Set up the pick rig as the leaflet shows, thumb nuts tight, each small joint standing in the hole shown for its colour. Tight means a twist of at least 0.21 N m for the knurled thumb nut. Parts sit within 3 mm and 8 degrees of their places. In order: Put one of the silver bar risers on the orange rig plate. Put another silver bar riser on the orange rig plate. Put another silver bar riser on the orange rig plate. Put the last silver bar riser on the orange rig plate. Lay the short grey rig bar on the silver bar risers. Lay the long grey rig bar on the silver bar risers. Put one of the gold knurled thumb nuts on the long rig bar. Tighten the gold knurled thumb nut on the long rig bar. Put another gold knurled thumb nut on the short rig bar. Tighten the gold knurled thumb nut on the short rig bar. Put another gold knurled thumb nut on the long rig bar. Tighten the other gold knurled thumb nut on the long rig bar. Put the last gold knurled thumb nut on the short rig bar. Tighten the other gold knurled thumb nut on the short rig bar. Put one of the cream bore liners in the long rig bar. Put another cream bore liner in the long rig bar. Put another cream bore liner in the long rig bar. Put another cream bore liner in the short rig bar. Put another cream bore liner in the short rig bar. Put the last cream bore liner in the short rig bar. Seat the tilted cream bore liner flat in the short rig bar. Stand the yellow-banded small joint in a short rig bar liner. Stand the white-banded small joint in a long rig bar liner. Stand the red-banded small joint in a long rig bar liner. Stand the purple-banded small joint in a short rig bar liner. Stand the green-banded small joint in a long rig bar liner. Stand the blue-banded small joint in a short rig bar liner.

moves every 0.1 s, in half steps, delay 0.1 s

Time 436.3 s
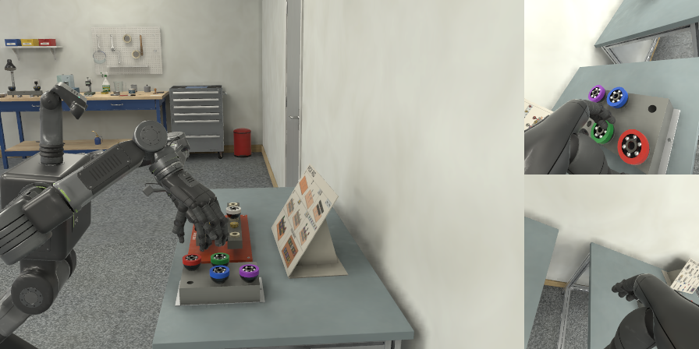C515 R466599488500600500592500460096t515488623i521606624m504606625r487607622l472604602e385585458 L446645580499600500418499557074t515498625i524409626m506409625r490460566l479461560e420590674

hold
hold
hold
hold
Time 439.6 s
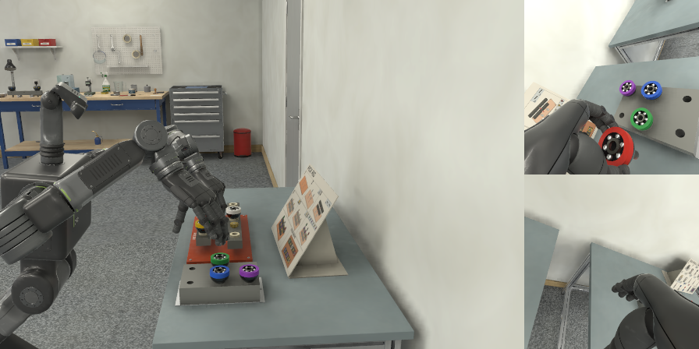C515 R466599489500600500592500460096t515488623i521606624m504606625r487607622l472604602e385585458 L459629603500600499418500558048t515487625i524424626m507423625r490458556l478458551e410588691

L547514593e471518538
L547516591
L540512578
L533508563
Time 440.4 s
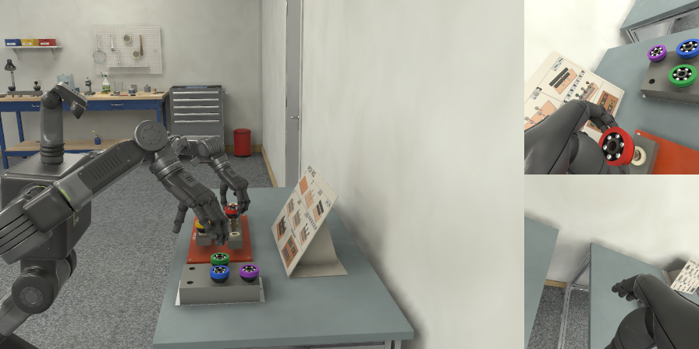C515 R466599488500600500592500460096t515488623i521606624m504606625r487607622l472604602e385585458 L475635632500600500418500558048t515487625i524424626m507423625r490457556l478458550e401595702

hold
hold
L498498500
L498502498
L498506498
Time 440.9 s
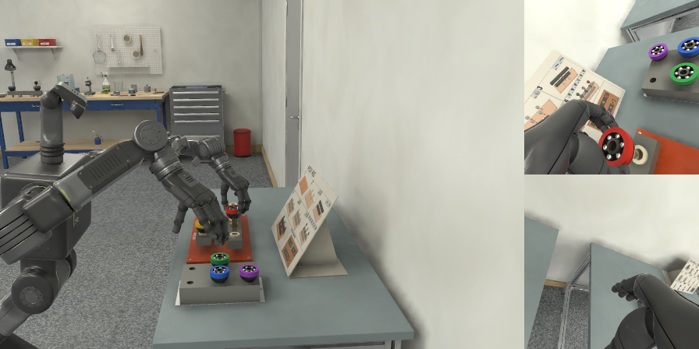C515 R466599488500600500592500460096t515488623i521606624m504606625r487607622l472604602e384585458 L475636632500600500418500558048t515487625i524424626m507423625r490457556l478458550e401595702

L498506500
L498506500498500498500
L496506501
L496506501
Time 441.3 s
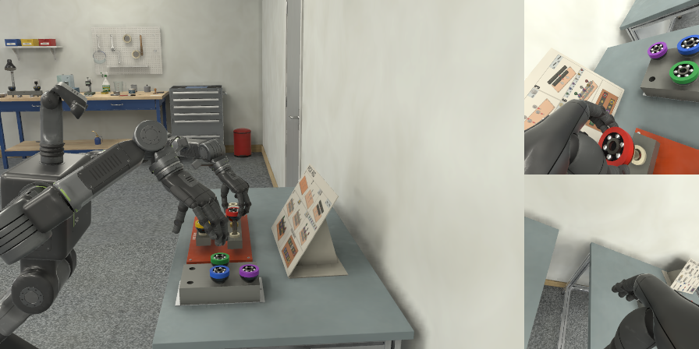C515 R466599488500600500592500460096t515488623i521606624m504606625r487607622l472604602e385585458 L476638632500600500418500558048t515487625i524424626m507423625r490457556l478458550e401596702

L498506502
L498506502
L498506500
L496506501
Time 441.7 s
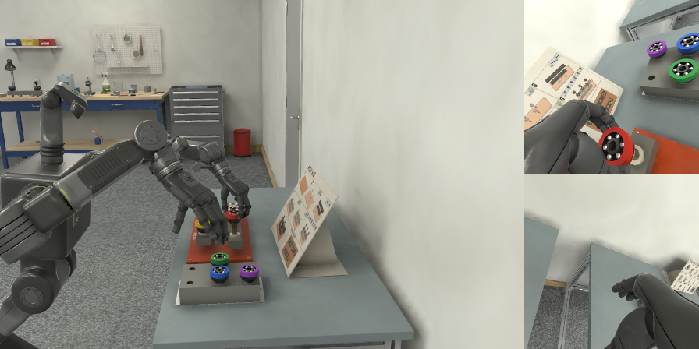C515 R466599488500600500592500460096t515488623i521606624m504606625r487607622l472604602e385585458 L475640632500600499418501557048t515487625i524424626m507423625r490457556l478458550e401597702

L496508501
L498508502
L498506500
L498506500
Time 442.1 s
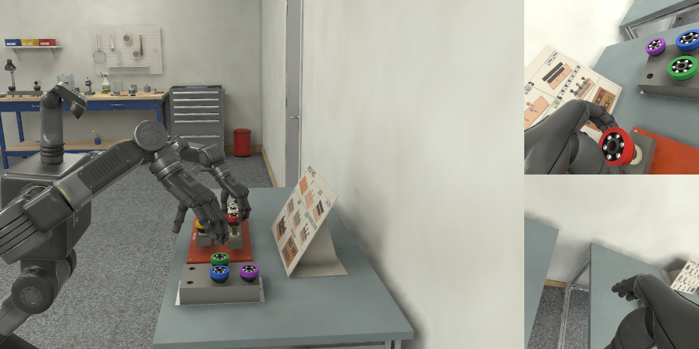C515 R466599488500600500592500460096t515488623i521606624m504606625r487607622l472604602e385585458 L475643632500600499418501557048t515487625i524424626m507423625r490457556l478458550e401599703

L496506501e500498500
L498506502e500496500
L498504502
L498506500
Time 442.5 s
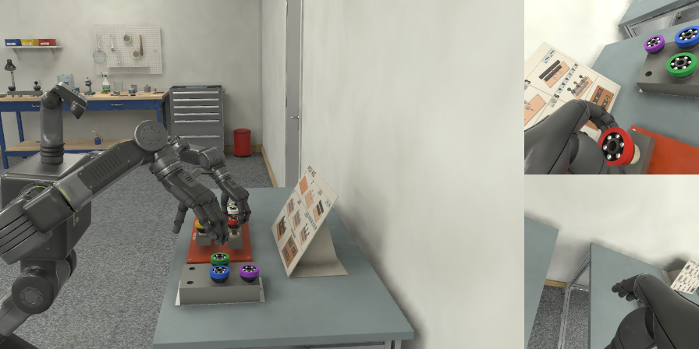C515 R466599488500600500592500460096t515488623i521606624m504606625r487607622l472604602e385585458 L476645632500600499418501558048t515487625i524424626m507423625r490457556l478458550e401599703

L496508501
L498508500
L498506502
L498506502
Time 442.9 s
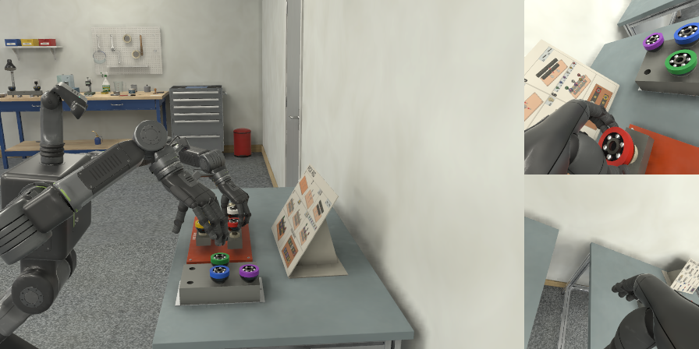C515 R466599488500600500592500460096t515488623i521606624m504606625r487607622l472604602e385585458 L475648631500600499418501558048t515487625i524424626m507423625r490457556l478458550e401600703

L498506502
L496508501t501484498i499507499m499508499
L498506500t500499500i500501500m500501500
Lt500501500i500499500m500499500
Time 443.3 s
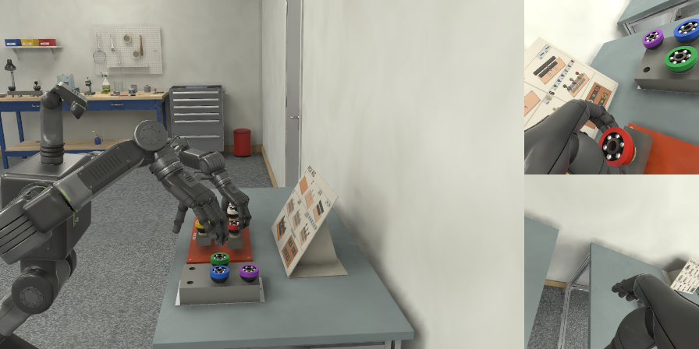C515 R466599488500600500592500460096t515488623i521606624m504606625r487607622l472604602e385585458 L475650632500600499418501558049t515487625i524424626m506423626r490457556l478458550e401601703

Lt500501500i500499500m500499500
Lt500501500i500498500m500498500
Lt500502500i500497500m500497500
Lt500507500i500491500m500492500r500501502l500501501
Li499491500m500492500r500502506l501502505
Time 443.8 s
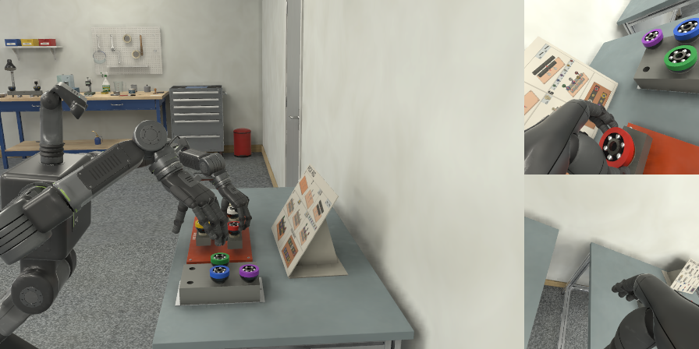C515 R466599488500600500592500460096t515488623i521606624m504606625r487607622l472604602e385585458 L476650631501600499418501557055t515490625i525421626m506420626r490457556l478458550e401601703

Lt500503500r500501504l500502504
L496500503t500499500r500503505l501502506
Lr500502504
Ll501500504
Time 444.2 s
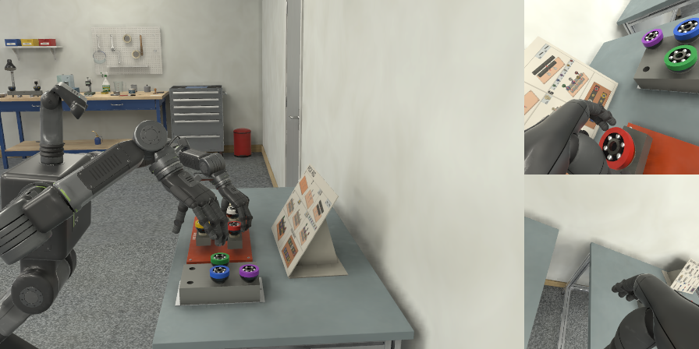C515 R466599488500600500592500460096t515488623i521606624m504606625r487607622l472604602e385585458 L475650632500600499418501558067t515495625i524413626m506413626r490460562l479461556e401601703

Lr500500502l500500502
Lr500500502
Ll500500501
L498488500r500499501
L498476500502500502500t500503500i500497500m500496500r500499501
